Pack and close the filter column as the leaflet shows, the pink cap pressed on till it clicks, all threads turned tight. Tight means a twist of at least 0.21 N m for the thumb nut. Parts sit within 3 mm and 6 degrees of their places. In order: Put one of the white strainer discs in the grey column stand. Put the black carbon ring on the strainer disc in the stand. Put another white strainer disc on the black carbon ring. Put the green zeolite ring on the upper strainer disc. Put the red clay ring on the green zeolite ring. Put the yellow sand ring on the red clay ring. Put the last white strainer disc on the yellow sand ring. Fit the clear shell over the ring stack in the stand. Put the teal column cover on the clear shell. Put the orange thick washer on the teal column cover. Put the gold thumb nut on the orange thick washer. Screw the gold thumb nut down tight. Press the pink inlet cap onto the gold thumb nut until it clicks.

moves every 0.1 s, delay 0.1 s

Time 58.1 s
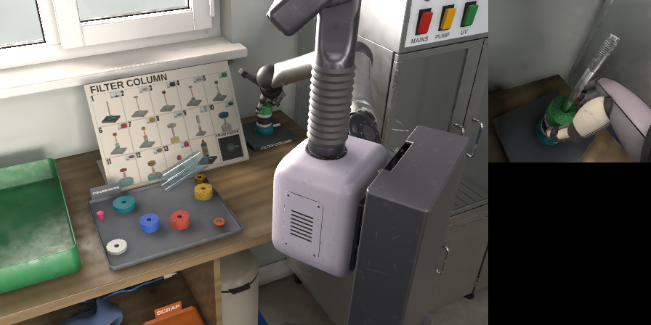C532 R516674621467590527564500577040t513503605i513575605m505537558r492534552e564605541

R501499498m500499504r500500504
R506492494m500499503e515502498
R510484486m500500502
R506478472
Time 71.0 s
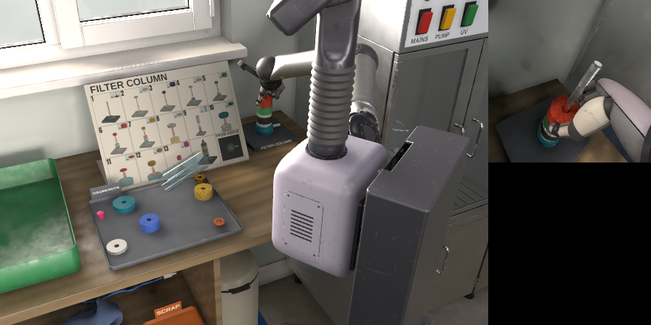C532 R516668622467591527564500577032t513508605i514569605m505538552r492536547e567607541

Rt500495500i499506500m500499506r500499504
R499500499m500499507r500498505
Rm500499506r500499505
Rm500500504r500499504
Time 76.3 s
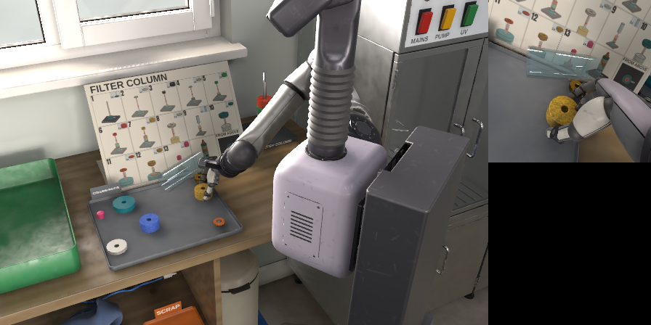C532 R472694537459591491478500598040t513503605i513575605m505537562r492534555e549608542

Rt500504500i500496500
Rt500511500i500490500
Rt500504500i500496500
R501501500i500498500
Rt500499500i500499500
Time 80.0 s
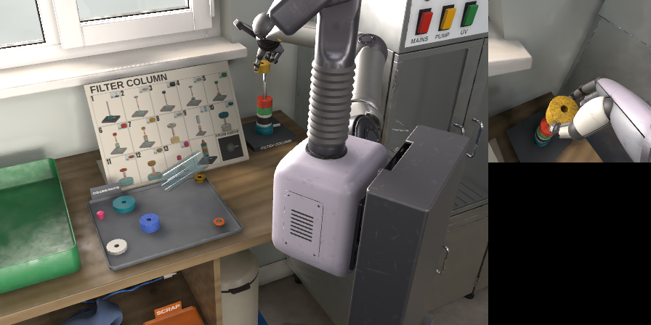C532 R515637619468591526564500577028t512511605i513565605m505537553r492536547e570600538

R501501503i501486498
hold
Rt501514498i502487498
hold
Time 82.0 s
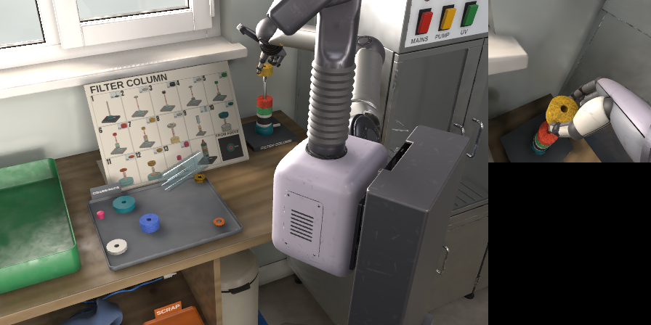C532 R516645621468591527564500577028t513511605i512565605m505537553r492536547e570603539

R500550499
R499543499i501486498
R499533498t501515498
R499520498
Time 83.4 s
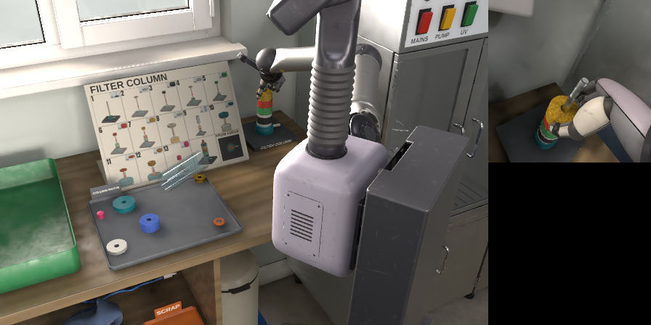C532 R516662621468591527564500577031t513509605i512568606m505537553r492536547e569607540

Rt500496500i500504500
Rt500494500i500508500m500499504r500499504
Ri500506500m500500505
Rt500497500m500500506r500499505
Rt500499500m500500505r500499504
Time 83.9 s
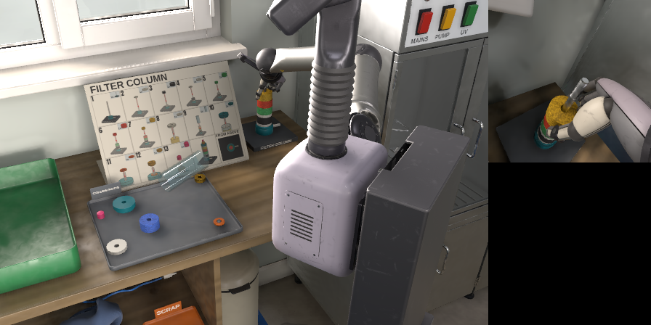C532 R516662621468591527564500577040t513503605i512575606m505537558r492535551e569607540

R501500498m500500504r500499504e504505500
R508495492m500500503
R515491482
R513487466r500500501
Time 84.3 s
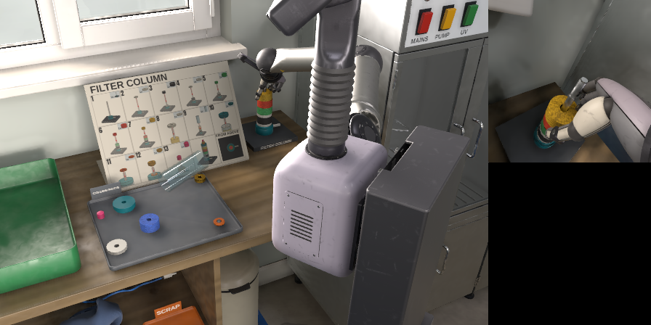C532 R517661620468591527564499577040t513503605i512575606m505537562r492534555e573609539

R504487452e536536493
R487490442e523529495
R473495439
R463500438
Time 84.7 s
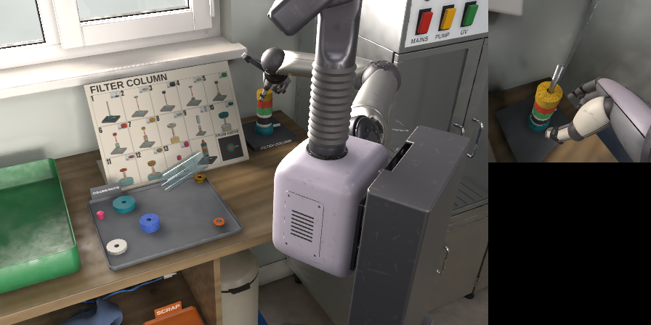C532 R517657605468591527564500577040t513503605i512575606m505537562r492534556e582618537

R457505439
R454508440
R453510441
R452511442
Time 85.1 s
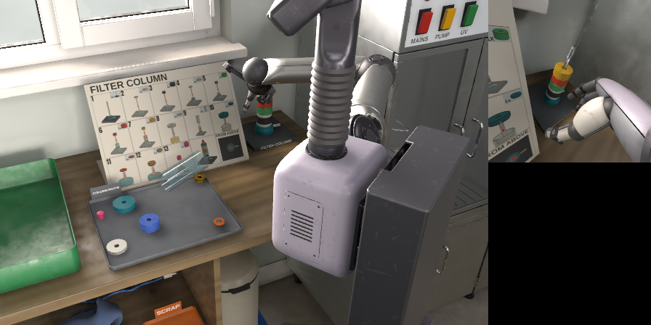C532 R501658584468591528564499577040t513503605i512575606m505537562r492534556e573608539

R452512442499499500500
R453512442499494500500
R453513442499489501500
R455513443499483501500
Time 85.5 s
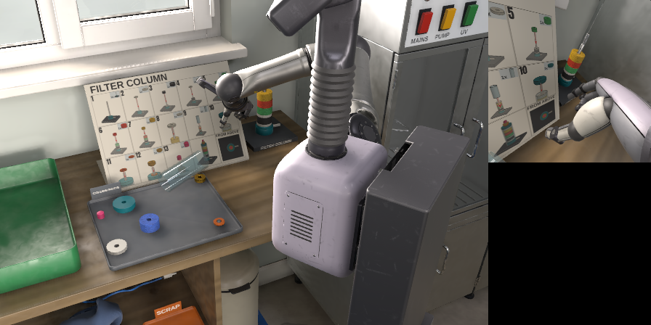C532 R487661569468591527562499578040t513503605i512575606m505537562r492534556e556599540

R456514443500479500500
R457514444500477500500
R459514445500475500500
R461513448499475500500
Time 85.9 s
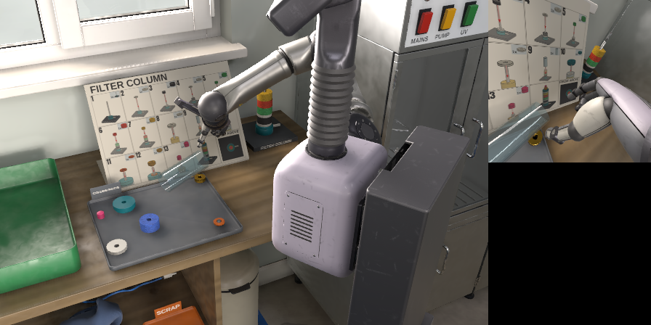C532 R472665551462591519543499590040t513503605i512575606m505537562r492534556e542595538

R464513449499475500500
R466513450499475500500
R466513450500474500500e471503492
R467514450500474500500
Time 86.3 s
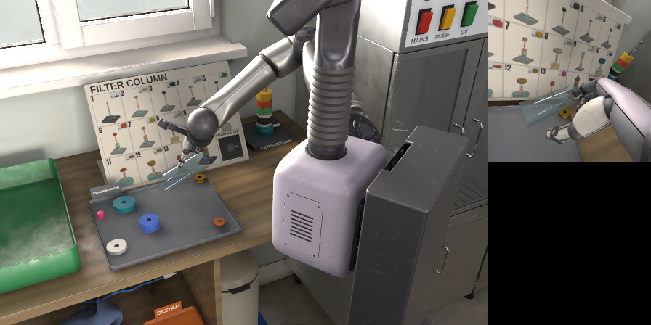C532 R459670534459591507516500599040t513503605i512575606m505537562r492534556e532595535

R468514450500475501500
R468515448499475501500
R468515446499475501500
R467517443500475500500
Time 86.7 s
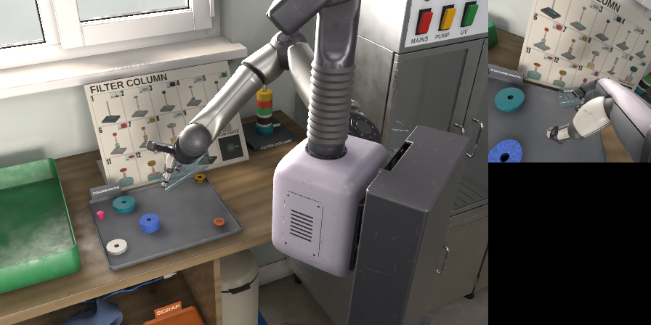C532 R448674518458591495488500599040t513503605i512575606m505537562r492534556e521597531

R467518440500476500500
R468519438500477500500e462514477
R470520439499480500500
R474519448500486500500
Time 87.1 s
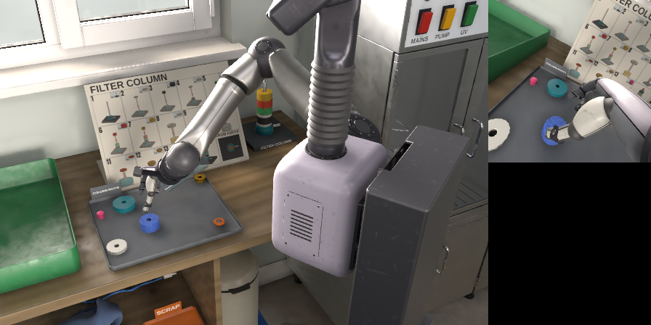C532 R435680496462591483460500591040t513503605i512575606m505537562r492534556e508600524

R480517460
R488512475500497501500
hold
hold
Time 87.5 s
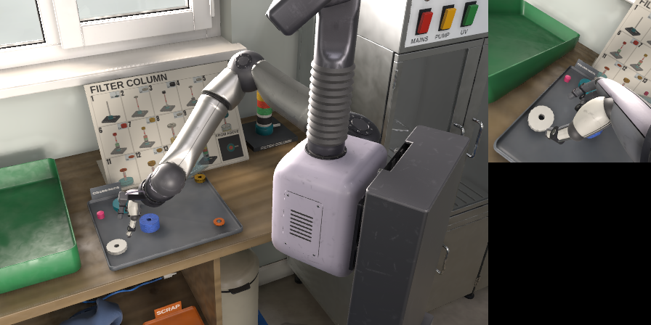C532 R430685486463591481454500589040t513503605i512575606m505537562r492534556e501604518

hold
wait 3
R500501501
hold
R500501501
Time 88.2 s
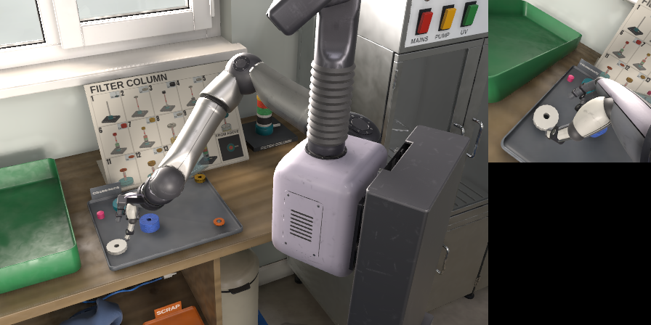C532 R430685486462591481454500589040t513503605i512575606m505537562r492534556e501604518

hold
hold
hold
R496508497
R492515494
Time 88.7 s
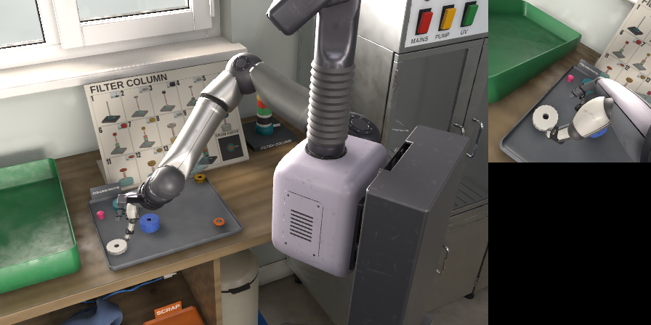C532 R429685486462591481454500589040t513503605i512575606m505537562r492534556e501605518

R489524492
R488529492
R491527495
R495522497
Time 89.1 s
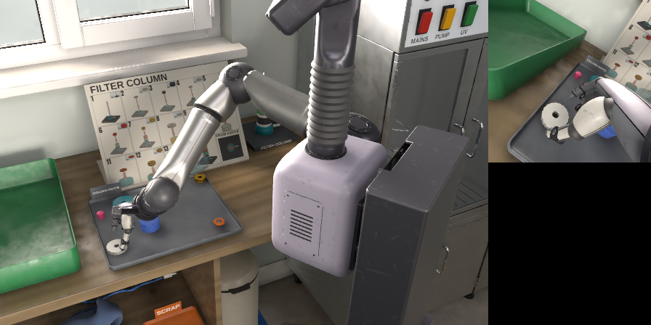C532 R426694484463591481454500589040t513503605i512575606m505537562r492534556e496610515

hold
R500507499
hold
hold
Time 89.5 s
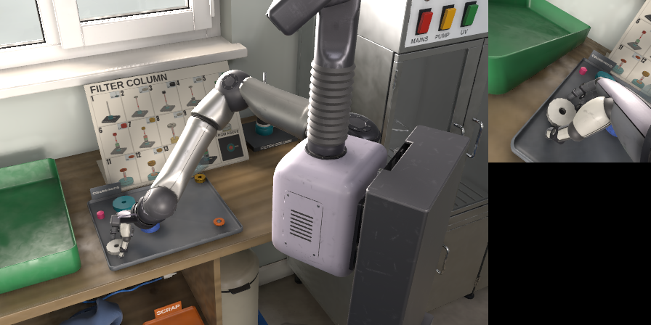C532 R425696484462591481454500589040t513503605i512575606m505537562r492534556e495613514

Rt499503500i500497500
Rt499511500i500489500
Rt499504500i500497500
R499502500t500511500i501493500m500500498r500500498
Rt500516498i501487498m500500497
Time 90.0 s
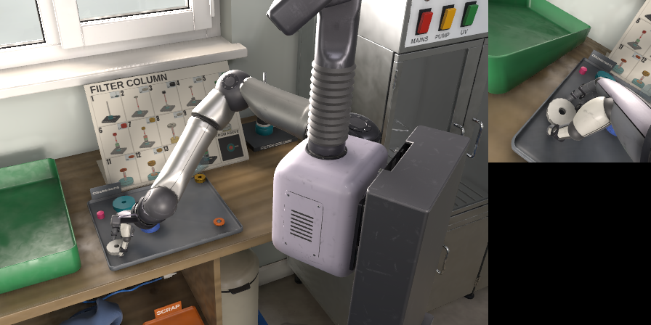C532 R425696484462591480453500589033t513507605i513569606m505537562r492534555e495613514

Rt500516498r500500497
R500501501t500517498i501487498m500500497
R501493503t500517498i501487498r500500498
R504483507500502500500i501486498m500500497r500500498
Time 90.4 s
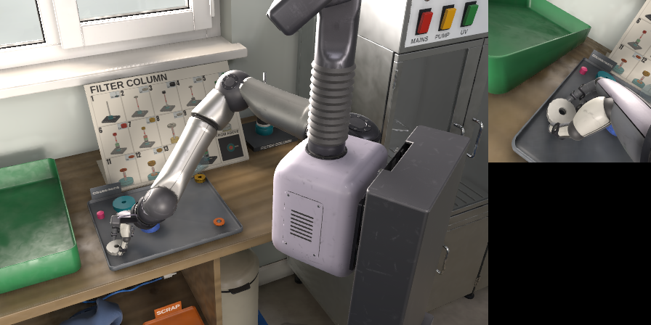C532 R425695484462591481454500589028t513511605i513566605m505537558r492534552e496612514

R511471518500504500500r500500498
R519463529500507500500e526473523
R527461542500510500500m500500498r500500498e536471530
R531461549500512500500e542473532
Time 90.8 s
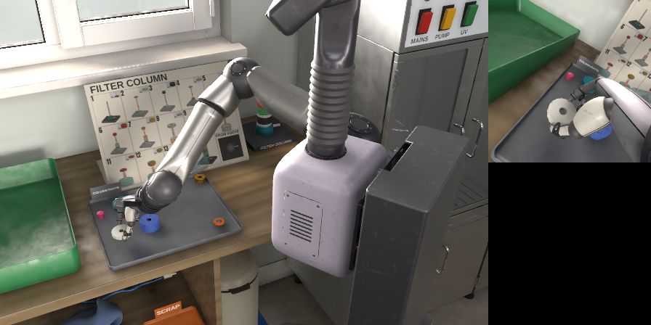C532 R430685492461590483459500591028t512511605i512566605m505537556r492534550e503604520

R534464553500514500500
R535466554500515500500m500501498r500501498
R536468555500516499500
R536470556500517499500
